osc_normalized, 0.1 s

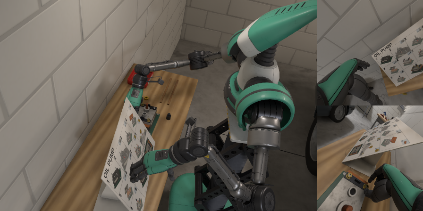R 490 -46 93, 0 0 -100, 18 98 0, 9, tips 15 30 125, 15 64 125, 7 43 74, -10 40 66, -21 39 59. L 373 466 342, 0 0 -100, -100 0 0, 96, tips 15 12 123, 21 -106 124, 4 -106 125, -13 -107 122, -28 -104 102. Base. Camera 390 1023 1132, 0 -74 -67, -99 -9 11

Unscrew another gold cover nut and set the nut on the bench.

[0.000, 0.000, -0.013, 0.000, 0.000, 0.000, 0.90, 0.000, 0.015, 0.000, 0.004, -0.019, 0.000, 0.000, 0.000, 0.000, 0.000, 0.000, 0.000, 0.000, 0.000, 0.000, 0.000, 0.000, 0.000, 0.000, 0.000, 0.000, -1.00, 0.000, 0.000, 0.000, 0.000, 0.000, 0.000, 0.000, 0.000, 0.000, 0.000, 0.000, 0.000, 0.000, 0.000, 0.000, 0.000, 0.000, 0.000]
